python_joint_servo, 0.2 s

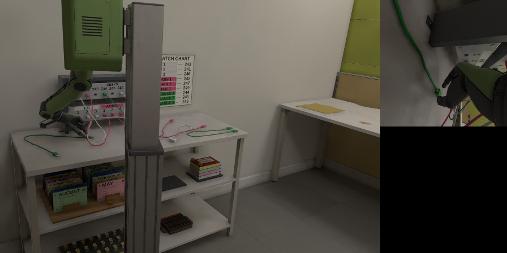R joints 3 38 40 -90 72, 123 -588 778, -70 22 -68, -31 -95 1, 13, tips 15 27 124, 15 67 125, 6 43 74, -10 40 66. Torso joints 819. Base. Camera 7 1088 1352, -25 -92 -30, -97 24 7
arm.servo_j([0.055, 0.671, 0.689, -1.573, 1.255])
arm.gripper.move(0.013)
arm.move_thumb(0.015, 0.027, 0.124)
arm.move_index(0.015, 0.067, 0.125)
arm.move_middle(0.006, 0.043, 0.074)
arm.move_ring(-0.010, 0.040, 0.066)
torso.move(0.819)
base.move(0.000, 0.000, 0.000)

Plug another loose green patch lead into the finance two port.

arm.servo_j([0.022, 0.662, 0.699, -1.540, 1.261])
arm.gripper.move(0.012)
arm.move_thumb(0.015, 0.026, 0.125)
arm.move_index(0.015, 0.067, 0.126)
arm.move_ring(-0.010, 0.040, 0.065)
